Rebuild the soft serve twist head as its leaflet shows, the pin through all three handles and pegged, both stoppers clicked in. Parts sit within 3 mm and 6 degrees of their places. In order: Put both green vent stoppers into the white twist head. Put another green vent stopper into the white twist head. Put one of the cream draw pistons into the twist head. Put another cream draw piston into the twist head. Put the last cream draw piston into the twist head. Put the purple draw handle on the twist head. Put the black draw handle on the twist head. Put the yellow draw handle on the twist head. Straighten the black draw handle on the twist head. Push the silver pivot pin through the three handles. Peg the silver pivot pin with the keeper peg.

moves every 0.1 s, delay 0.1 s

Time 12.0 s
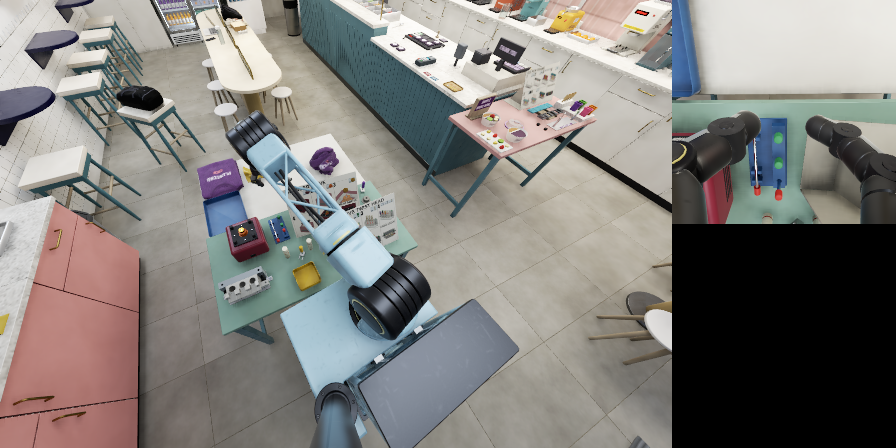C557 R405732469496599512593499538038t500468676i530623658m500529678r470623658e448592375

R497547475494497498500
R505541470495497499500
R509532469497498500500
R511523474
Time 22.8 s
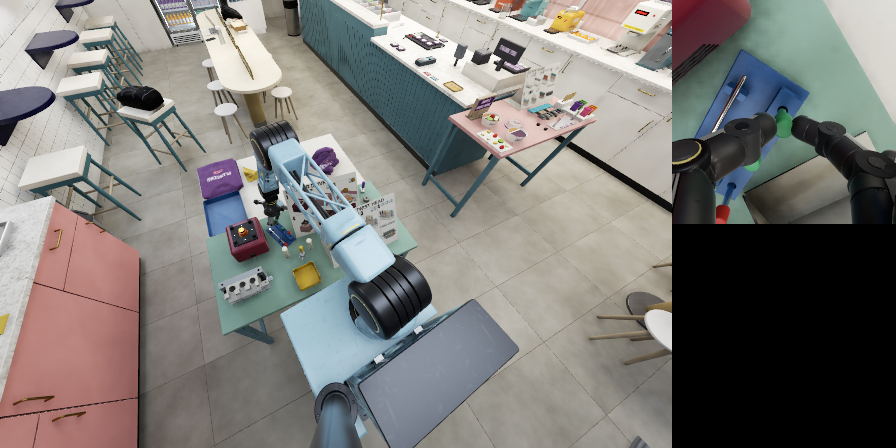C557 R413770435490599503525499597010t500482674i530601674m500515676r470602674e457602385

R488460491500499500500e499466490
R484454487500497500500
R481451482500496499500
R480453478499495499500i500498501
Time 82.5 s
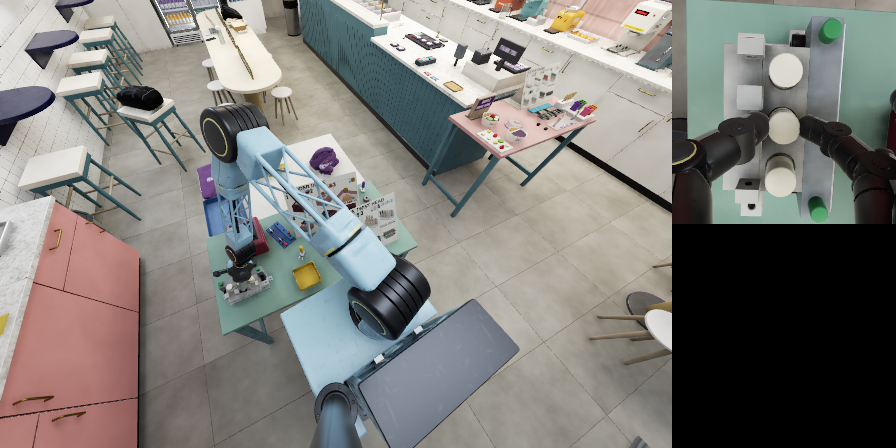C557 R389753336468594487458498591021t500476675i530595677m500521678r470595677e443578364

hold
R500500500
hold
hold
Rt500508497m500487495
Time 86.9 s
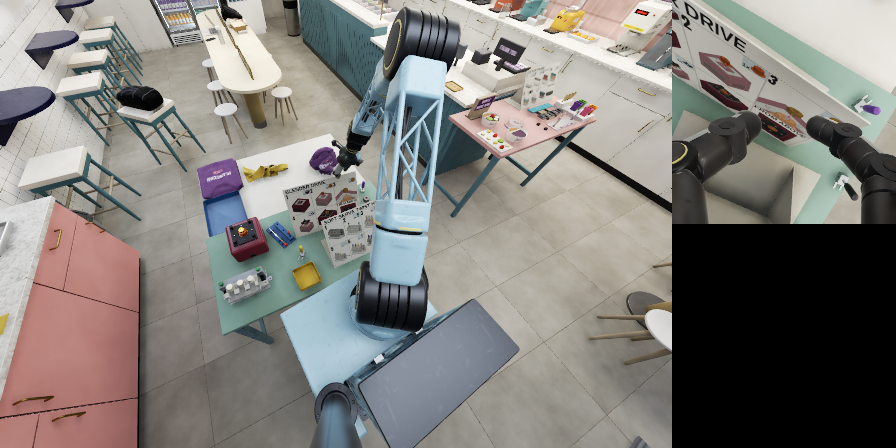C557 R514704467480595522566497575038t500468676i530622659m500530678r470623659e543547383

R539505541502512501500
R539507541502511501500
R538512541502511502500
R537517540502511502500
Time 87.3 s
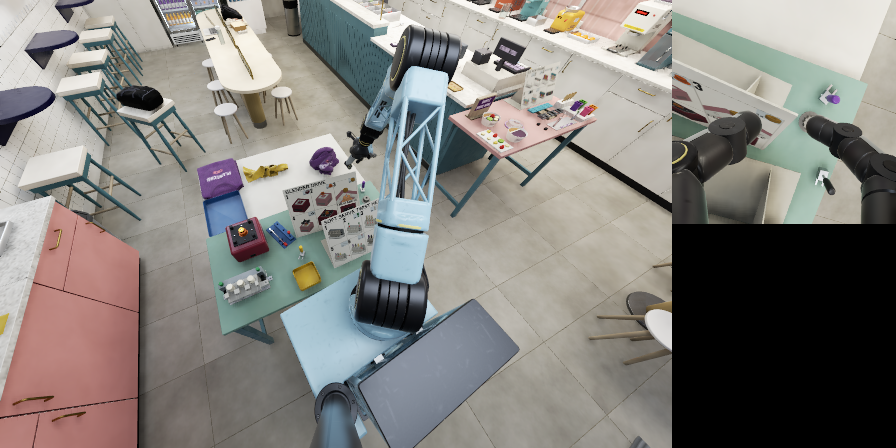C557 R528706482482595526576497565038t500468676i530622659m500530678r470623659e547554387

R535524538502511502500e517536517
R532530534503512502500
R527539529503511502500
R522546523503510502500
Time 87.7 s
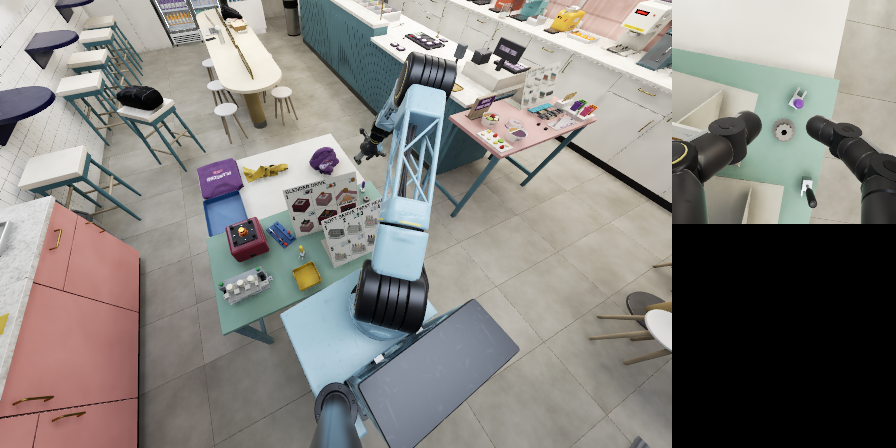C557 R542715497483594530585499552038t500468676i530622659m500530678r470623659e553568394

R513553514502509502500
R506556506502507501500
R499554499502505501500
R494549494502503500500
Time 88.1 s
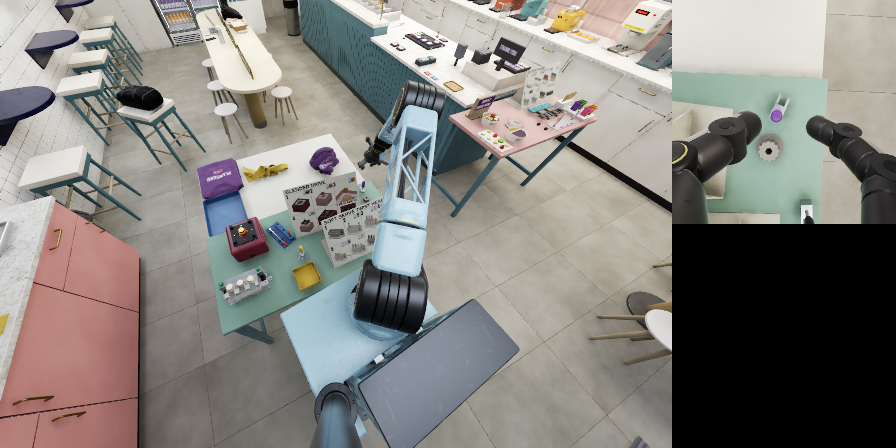C557 R549738504485593534591500541038t500468676i530622659m500530678r470623659e556591402

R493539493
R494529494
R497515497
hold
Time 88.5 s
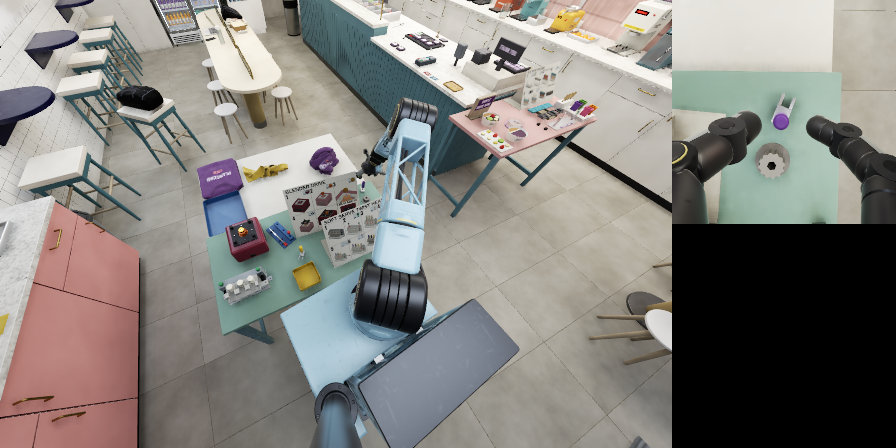C557 R547752502485592535592500539038t500468676i530622659m500530678r470623659e556598404

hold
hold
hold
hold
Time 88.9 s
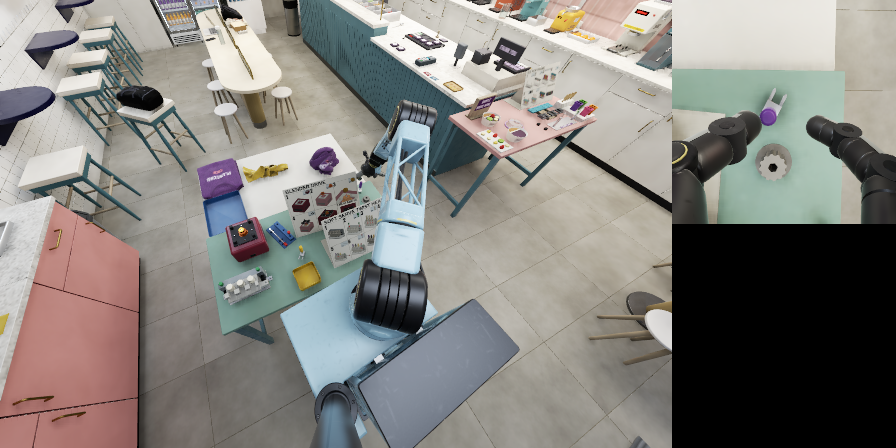C557 R547753502485592536592500539038t500468676i530622659m500530678r470623659e556599404

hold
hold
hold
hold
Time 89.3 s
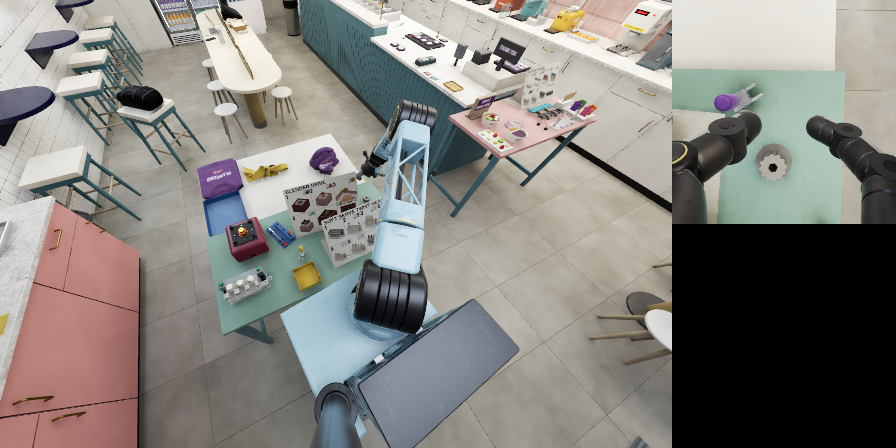C557 R547753502485592536592500539038t500468676i530622659m500530678r470623659e556599404

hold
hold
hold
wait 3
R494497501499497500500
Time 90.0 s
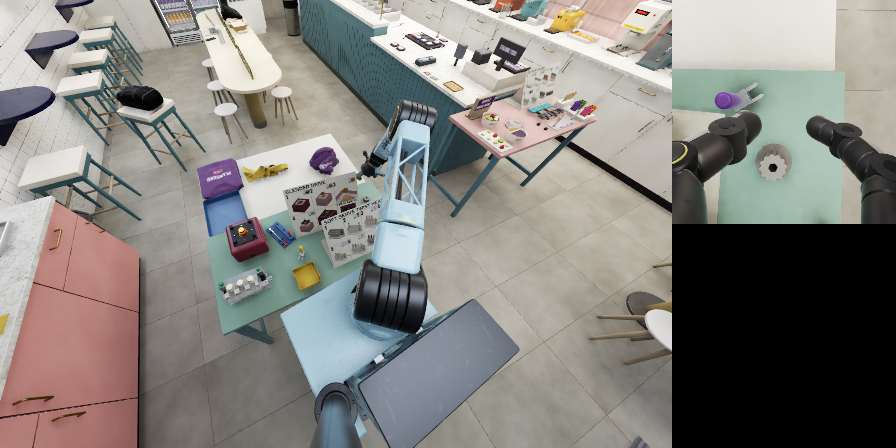C557 R546753502485592536592500539038t500468676i530622659m500530678r470623659e556599404

R489494502499492499500
R488494503498487498500
R492497502498483497500
R494500502498481498500
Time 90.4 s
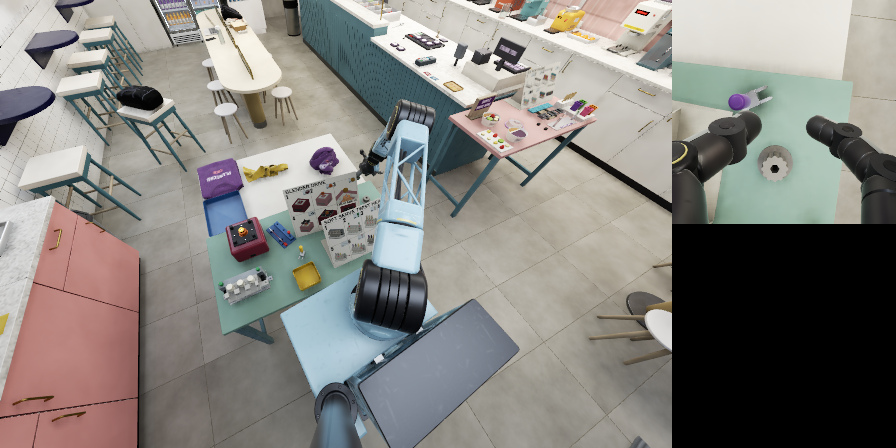C557 R543751503483593532586499550038t500468676i530622659m500530678r470623659e556599404

R494501501498481498500
R494500501498481498500
R493499502498481499500
R494500501498480500500
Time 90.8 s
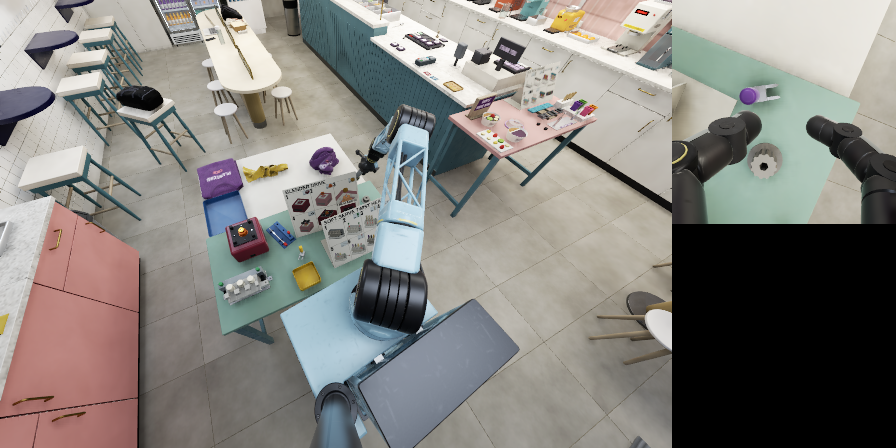C557 R540751503478595524570498572038t500468676i530622659m500530678r470623659e557603405

R494501501499480500500
R494501502500481500500
R493502501499481500500
R494501502499481501500
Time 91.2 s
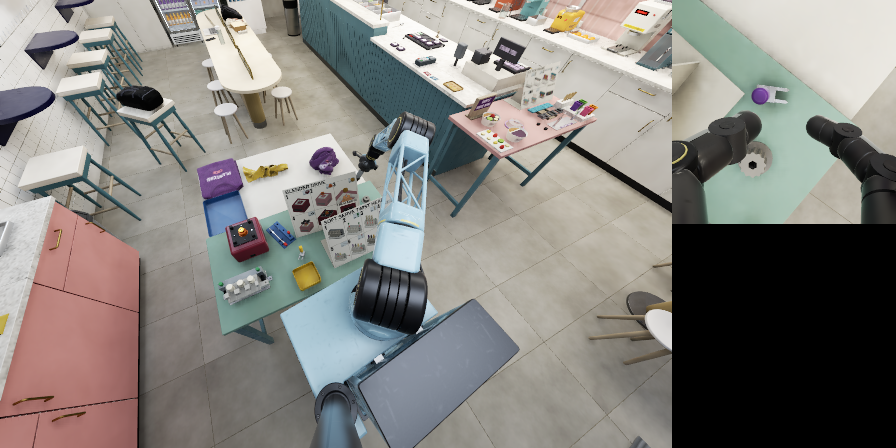C557 R537752504472595514544499590038t500468676i530622659m500530678r470623659e559612405

R495502501500481502500
R495502501500481502500
R493502500500482502500
R488504500500486502500
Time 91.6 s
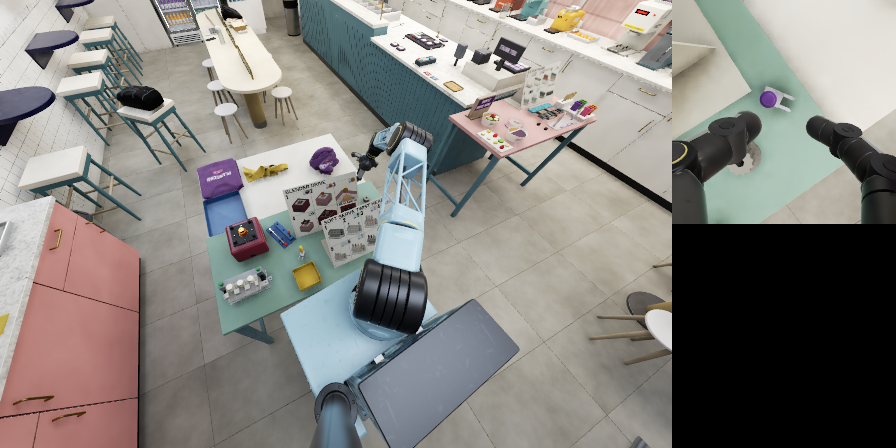C557 R535753504468595507521500598038t500468676i530622659m500530678r470623659e560618405

R487507499500490501500
R490505499
hold
hold
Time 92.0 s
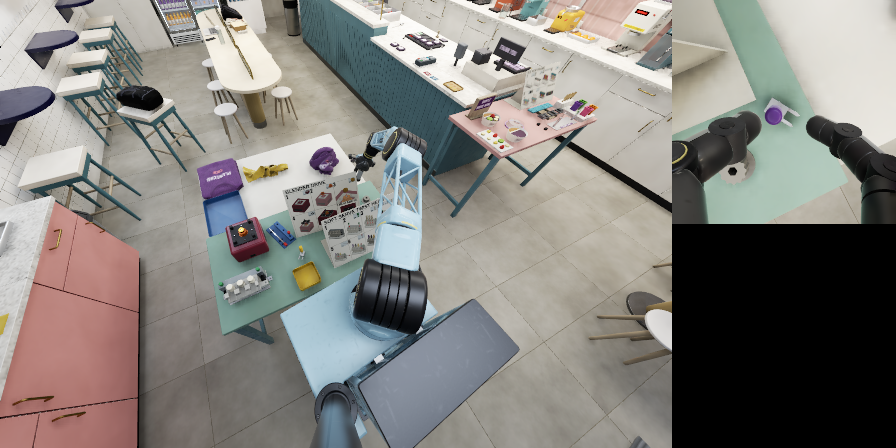C557 R531755503466594503509500600038t500468676i530622659m500530678r470623659e558624406

hold
hold
R498508496t500503500i500503497m500496500r500502498
R497516493t500503499i500502498m500495499
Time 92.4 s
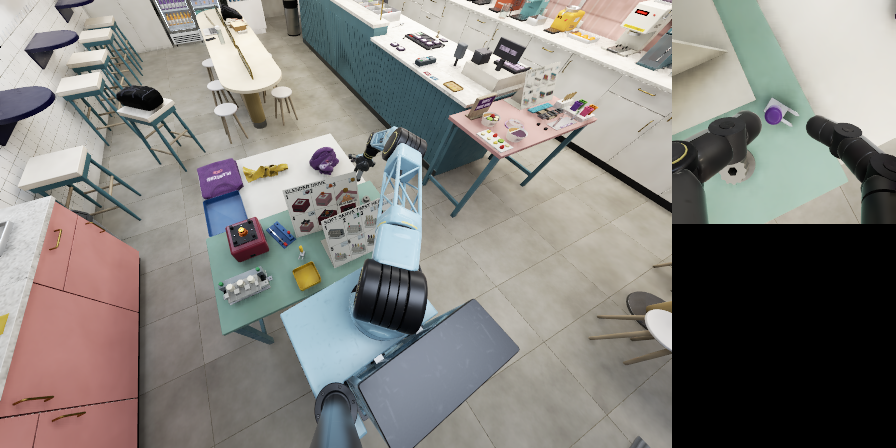C557 R531755503466594503510500600037t500469676i530622659m500529678r470623659e558624406

R497522492t500513497i500499500m500480494r500499501
R498522496501500501500t500502500i500503497m500499500r500502498
R499519498t500504499i500504497m500495499
R500514499t500497502i500503497m500507503r500503497
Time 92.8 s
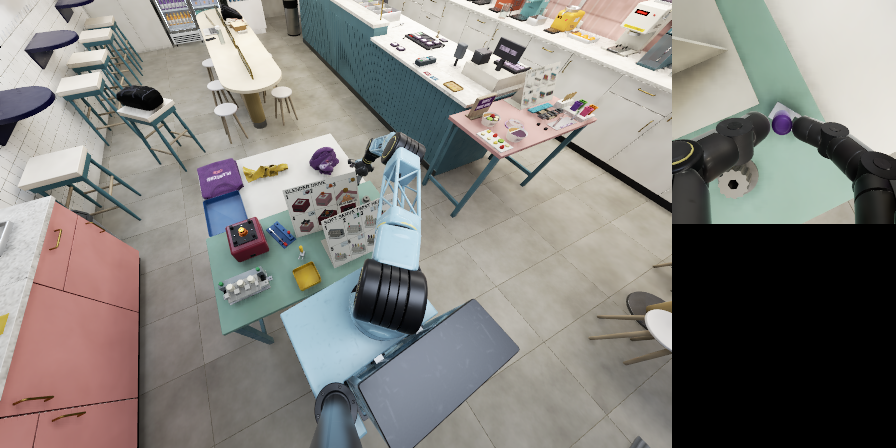C557 R530764501465594503510500600022t500475675i530620661m500520676r470622660e558630406

R500507500t500498501i500505496r500504496
hold
hold
Rr500505496
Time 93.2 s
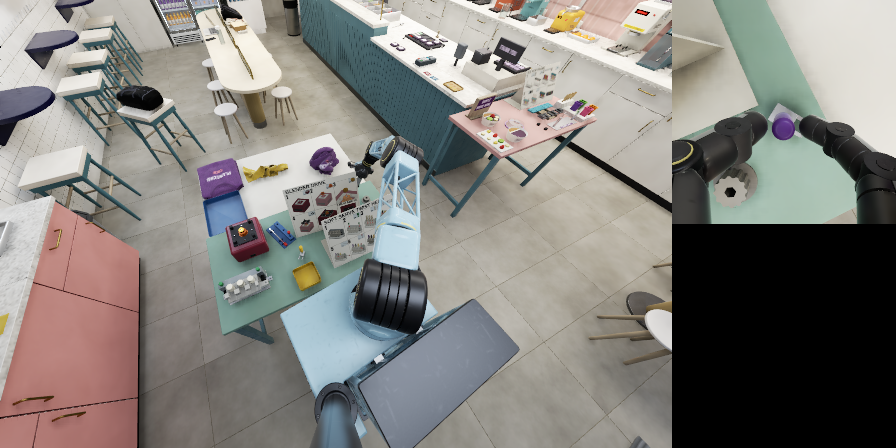C557 R530766501465594504510500600027t500473676i530624657m500524678r470621660e557632406

hold
Rt500503500m500497500r500503497
Rt500506500m500495500
Rt500510500
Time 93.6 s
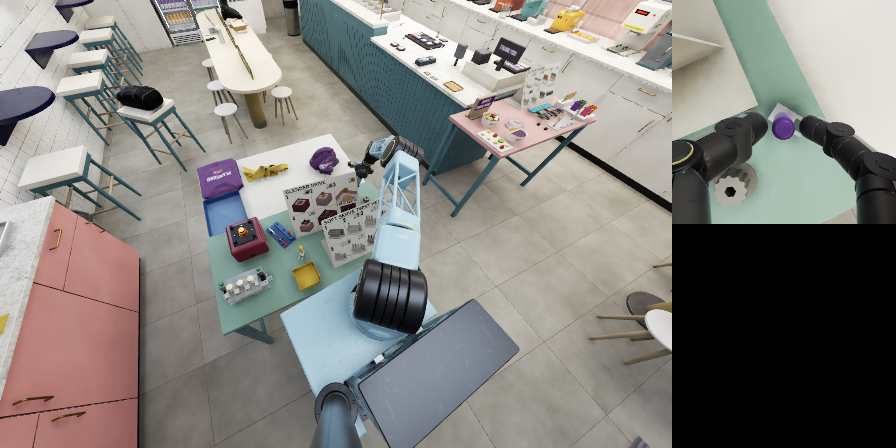C557 R530766501465594504510500600023t500475676i530624657m500522678r470625657e557632406

Rt500504500m500495500
Rt500504500m500495500
Rt500504498i500499500m500492497r500499501
Rt500516493i500496504m500475488r500494505
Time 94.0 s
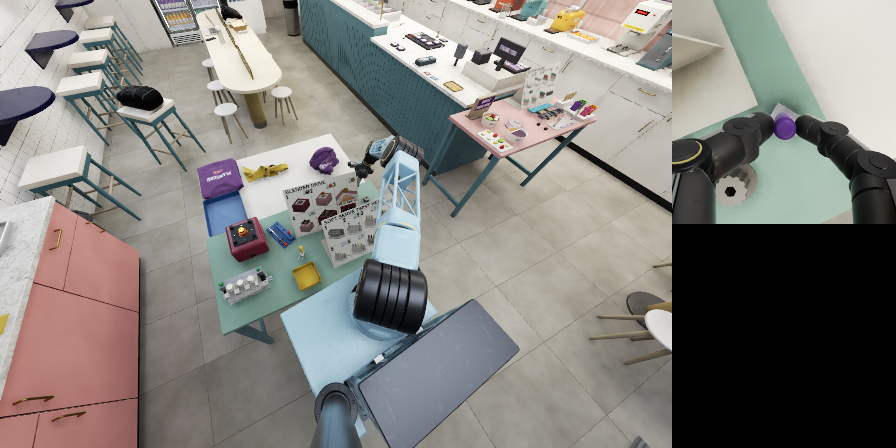C557 R530766501465594504510500600016t500480676i530624657m500519679r470625656e557632406

Rt500527487i500493506m500462478r500493506
Rt500528486i500492506m500461477r500493506
Rt500528486i500492506m500459476r500492506
Ri500492506r500492506
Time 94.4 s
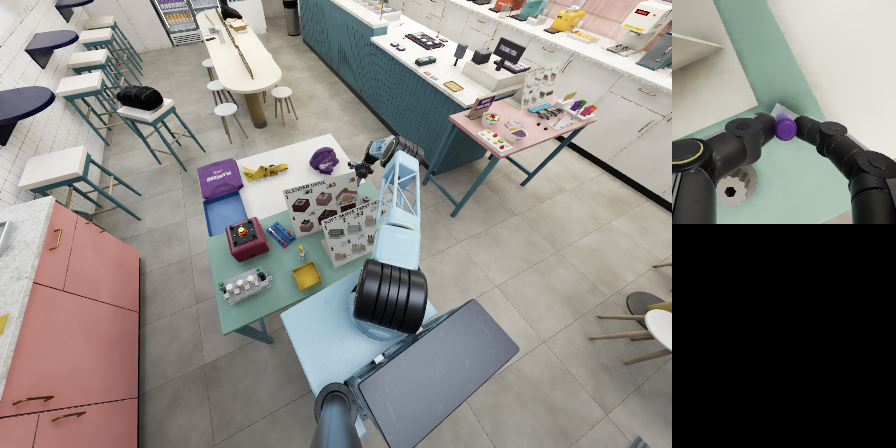C557 R530766501465594504510500600011t500482675i530615664m500517677r470617663e557632406

Ri500492505r500492506
Ri500492505r500492505
R500498500i500492505r500492505
R499490502i500492505r500492505
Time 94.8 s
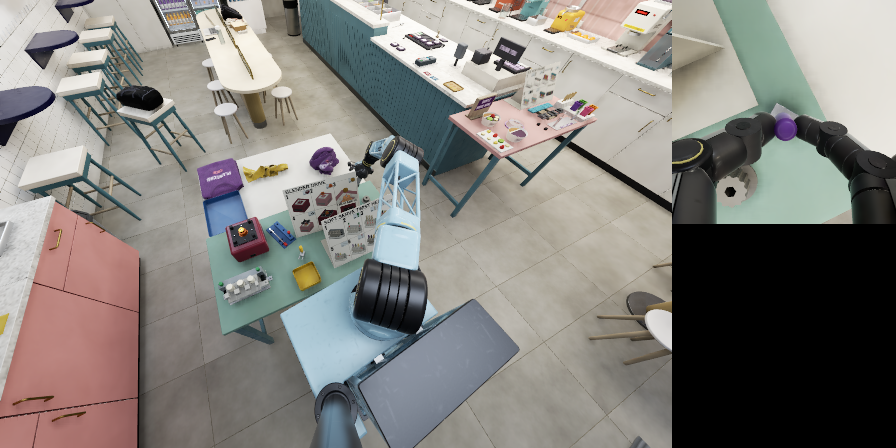C557 R530766501465594504510500600011t500482675i530607670m500517677r470608670e557632406

R497480505i500492505r500492505e501489502
R493468512e497485502
R489461517500499499500e491485503
R483453522500498499500e483483504
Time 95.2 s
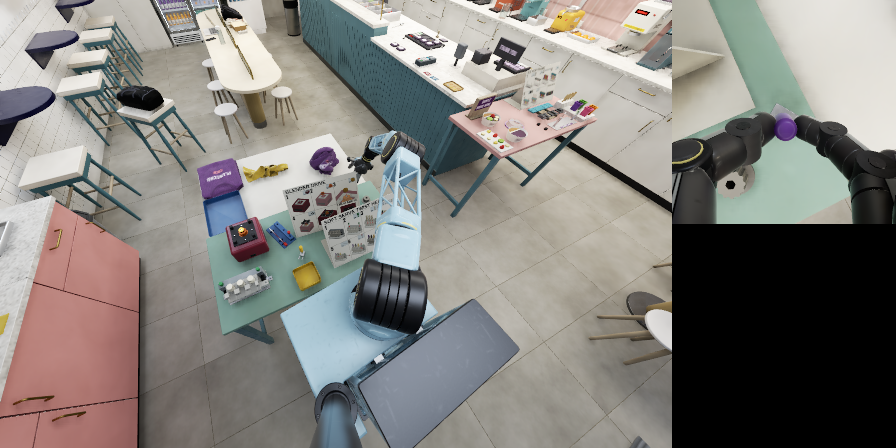C557 R527755506466594504509499600011t500482675i530599675m500517677r470599675e556627406

R478451519500497500500
R476448514500496500500
R474446508500495499500
R471448500500494499500
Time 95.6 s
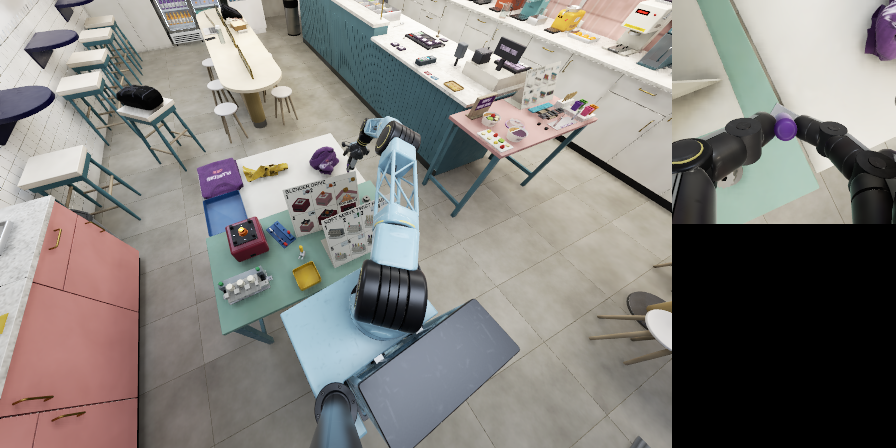C557 R518734512467594502504499600011t500482675i530598675m500517677r470599675e549615407

R468450494500494499500
R466452487500494499500
R466454481499494499500
R465459474499493500500
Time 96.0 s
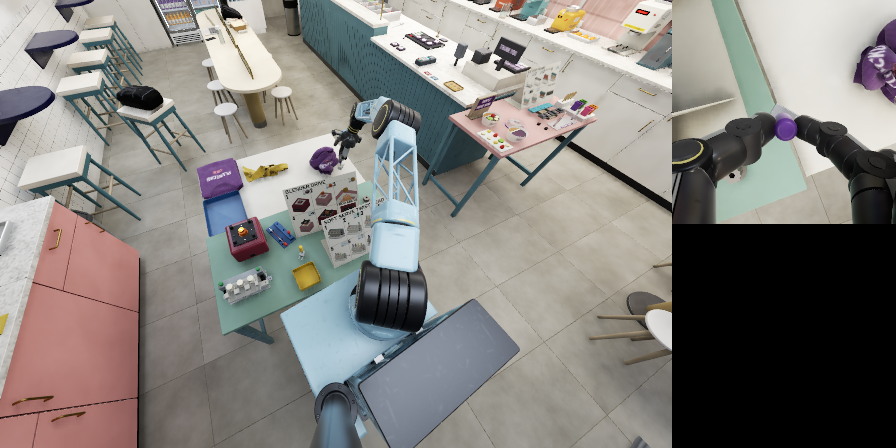C557 R507717508468595500497499600011t500482675i530598675m500517677r470599675e545601406

R465463469499493500500
R465466465500493499500e495453487
R465468462500493499500e494454485
R465472460499493500500
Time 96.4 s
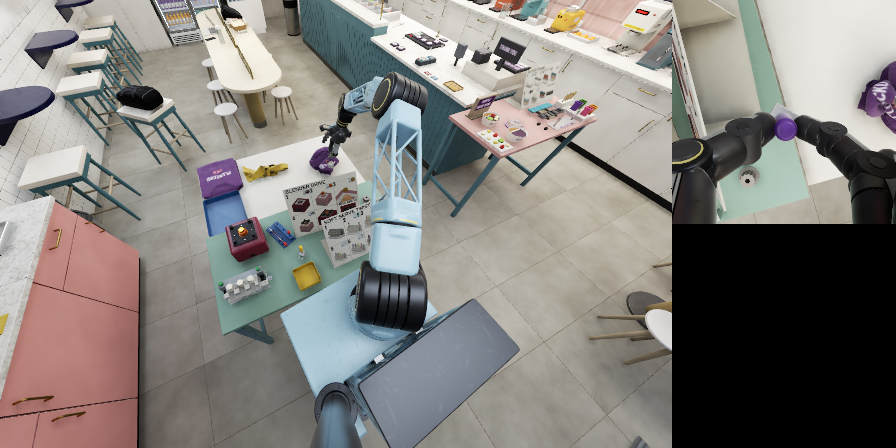C557 R491701494469595498487498599011t500482675i530598675m500517677r470599675e542577400

R465475458499493500500
R467478456499493499500
R467480454499493499500
R467482453499493500500
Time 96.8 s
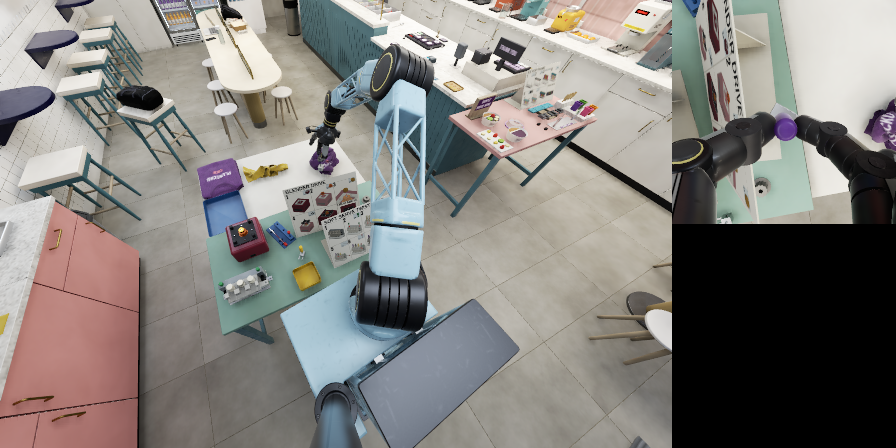C557 R479693479470595495478499598011t500482675i530598675m500517677r470599675e539564394

R467484453499494500500
R469486452499494500500
R469487450499493500500e491475484
R469489450499493500500e491478484
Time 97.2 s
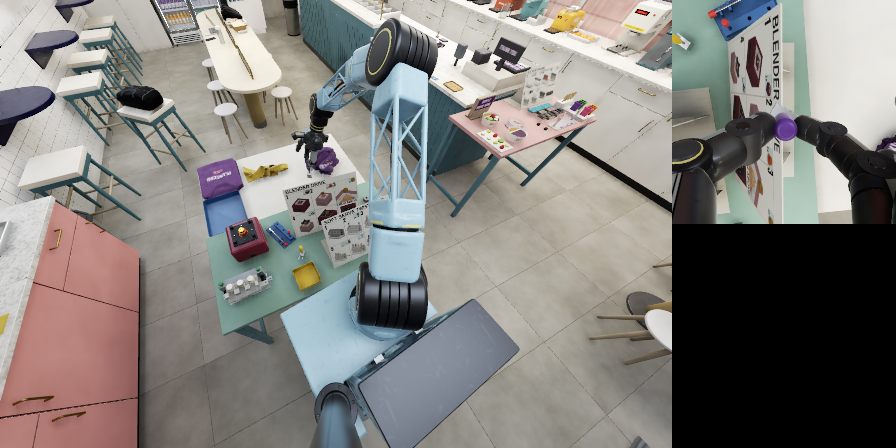C557 R466687459471595492470499595011t500482675i530598675m500517677r470599675e534551387

R469491450499493499500e488479484
R469493450499493499500
R469493449499493500500
R470495448499494500500
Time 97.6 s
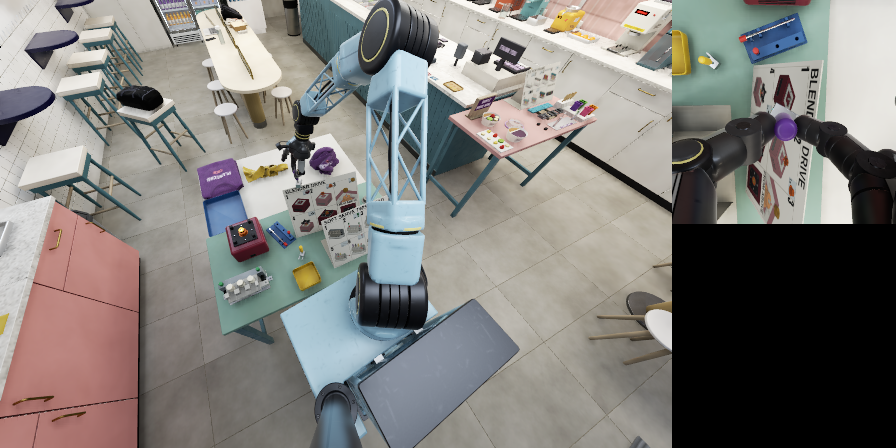C557 R451683436473596489460499591011t500482675i530598675m500517677r470599675e528540379

R472496448499494500500
R471497448499493500500
R471498448499493500500
R471500448499493500500
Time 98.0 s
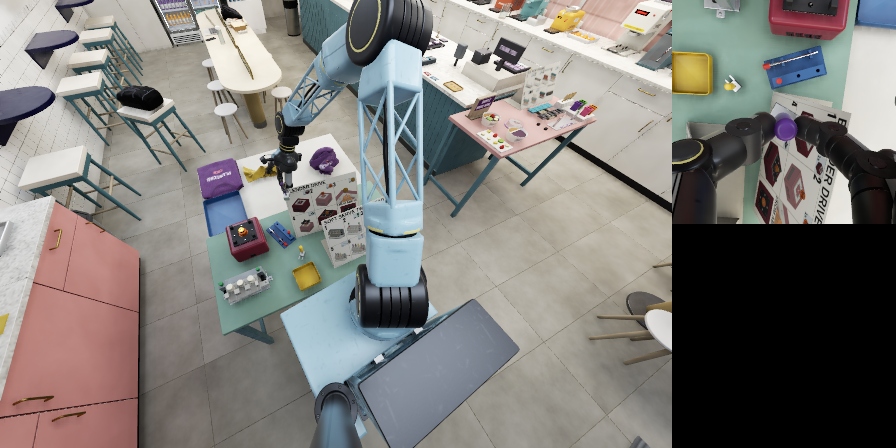C557 R441682418474596486453500588011t500482675i530598675m500517677r470599675e523535374

R472502448499494500500
R473503447499493501500
R472504447499493501500
R473505448499493500500
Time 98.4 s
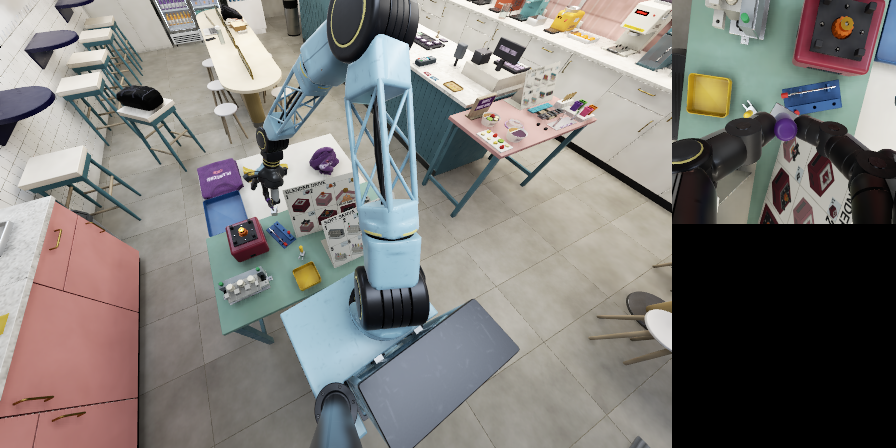C557 R428683394475595483444500583011t500482675i530598675m500517677r470599675e513531368

R473507448499494500500e478498493
R473509448500494501500e478500494
R474510448499494501500
R475511448499493501500
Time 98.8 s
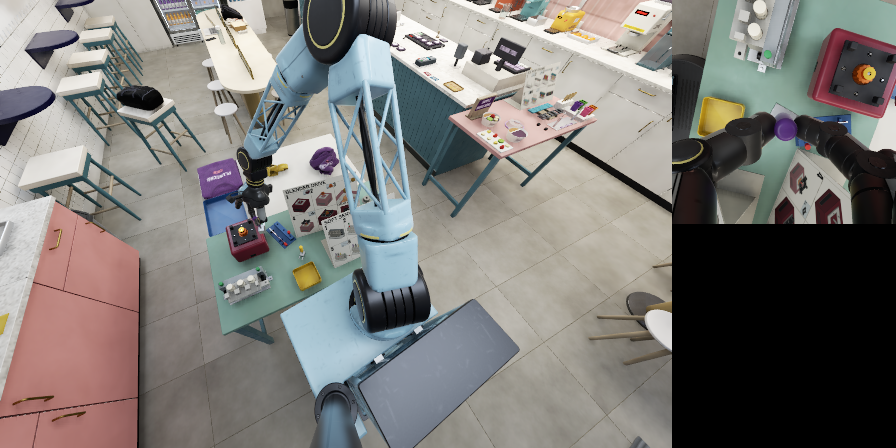C557 R417686373476595480437500577011t500482675i530598675m500517677r470599675e503530365

R474513448499493500500
R474515448500493500500
R475517448500493501500
R476520450499494501500
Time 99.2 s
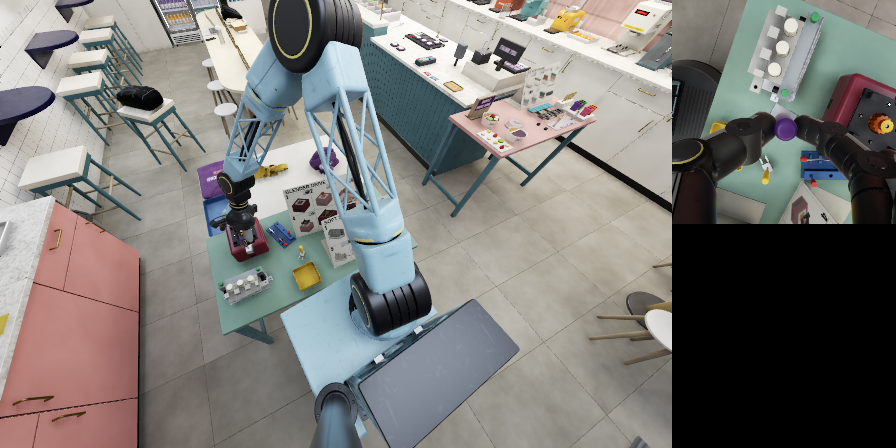C557 R408692354478595478430501571011t500482675i530598675m500517677r470599675e492532362

R477522452499494501500
R477525452499494501500
R478528453500494501500
R480532455500494501500
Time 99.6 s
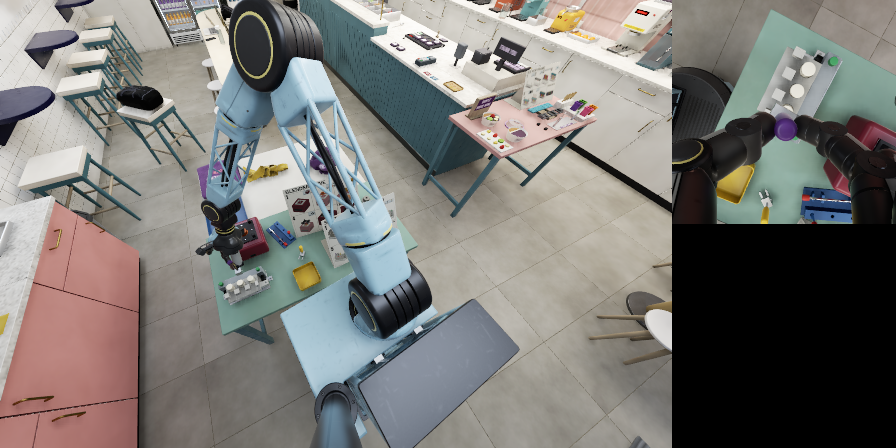C557 R398701334479594474424501565011t500482675i530598675m500517677r470599675e477537359

R480536458500494501500
R482541463499496501500
R485545468499497501500
R489547475500498501500
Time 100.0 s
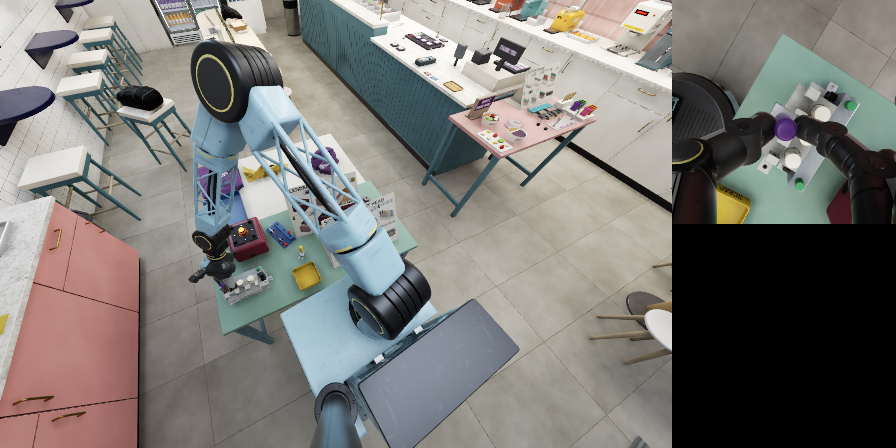C557 R390717318481594472420501560011t500482675i530598675m500517677r470599675e458548356

R492545482
R495538489
R498529495
R500516498
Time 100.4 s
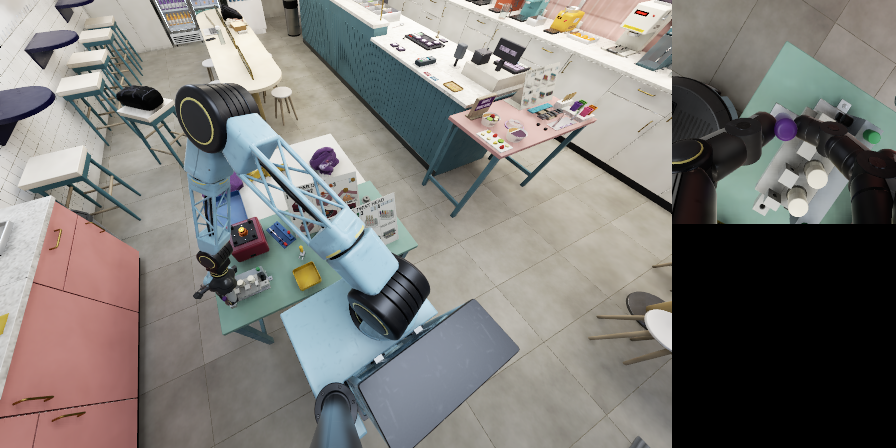C557 R387734312481594472419501558011t500482675i530598675m500517677r470599675e444562354

hold
hold
hold
hold
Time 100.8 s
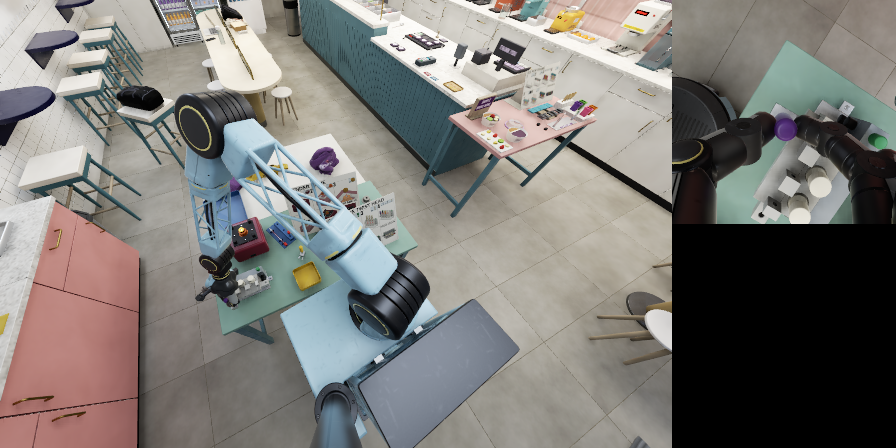C557 R387737311480594472419500558011t500482675i530598675m500517677r470599675e441566354

R501501501501502502500
R502502502502503504500
R502501503502503504500
R499500505
R497500508
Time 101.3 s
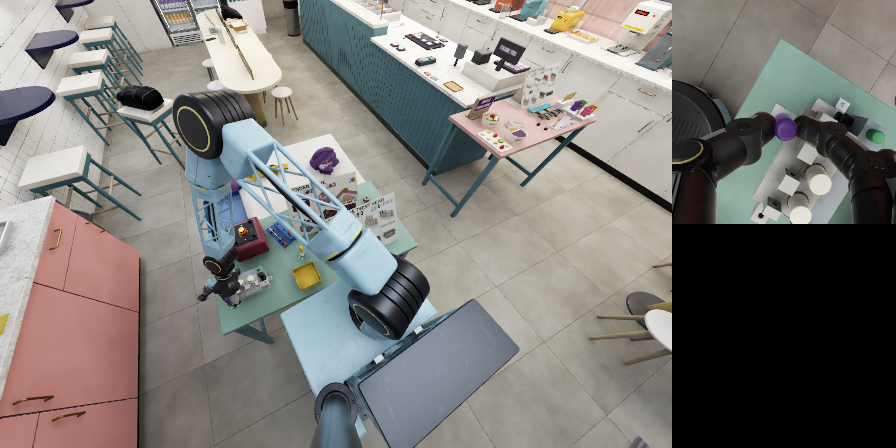C557 R387738312476594475421496561011t500482675i530598675m500517677r470599675e441565353

R496500509
R495499511
R495499512
R495500512
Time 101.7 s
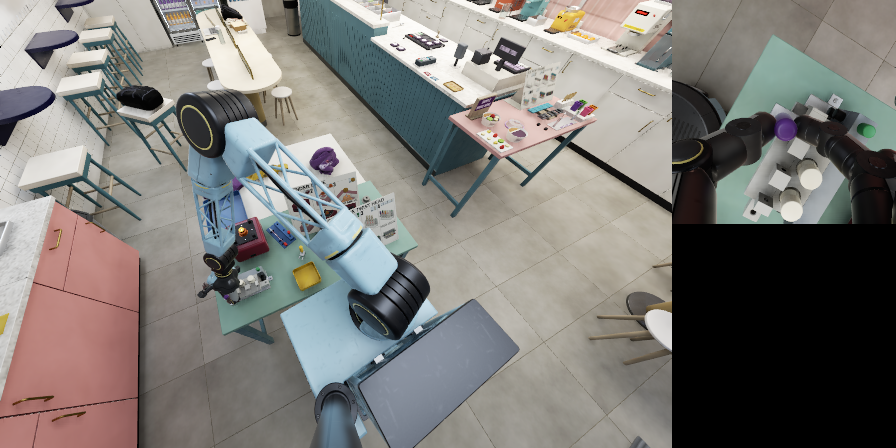C557 R386738315475594475421495561011t500482675i530598675m500517677r470599675e442566355

R495500512
R494499512
R495499512
R496500510
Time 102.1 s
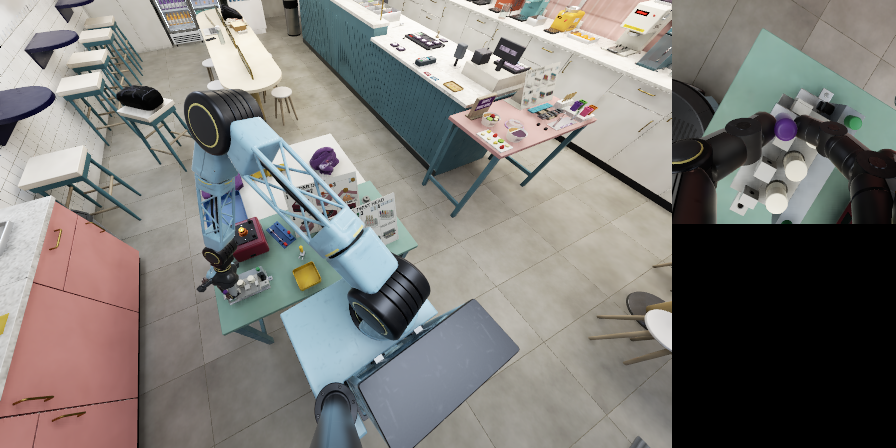C557 R383738321475594475421496561011t500482675i530598675m500517677r470599675e444567359

R496500509
R497500506
R499501503
R500502501
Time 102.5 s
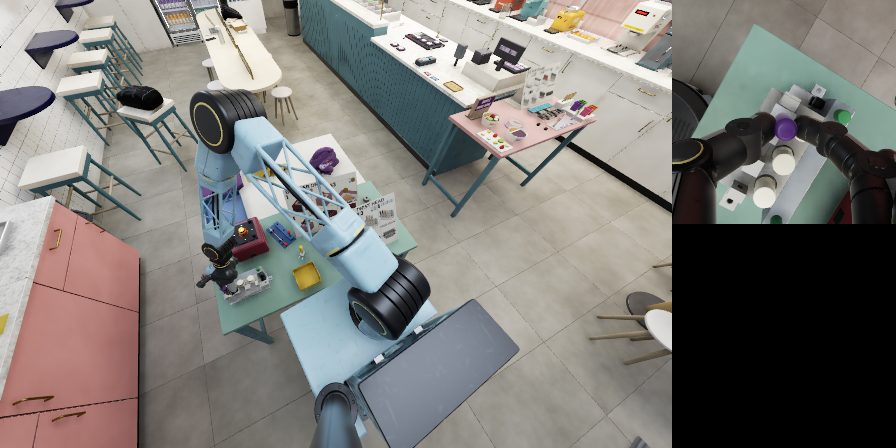C557 R382738324475594475421495561011t500482675i530598675m500517677r470599675e445568360

R500502501
R500501500
hold
hold
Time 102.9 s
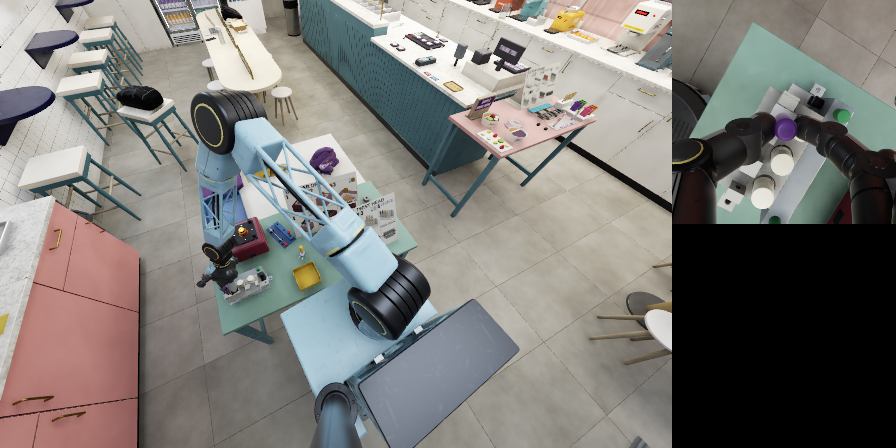C557 R381738324475594475421495561011t500482675i530598675m500517677r470599675e445569360

Rt500514495m500477490
Rt500501500m500499500
Rt500499500m500501500
hold
Rt500499499
R501499501m500500499
R502489501t500495500i500502499m500504500r500502499
